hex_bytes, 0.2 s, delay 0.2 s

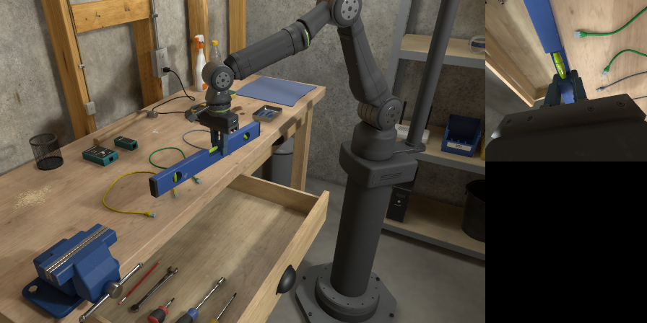R -67 528 977, 0 100 0, -79 -1 62, 22. Camera 800, 0 50 86, 100 0 0

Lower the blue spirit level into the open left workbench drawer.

86B5C686581B7F9856FFF
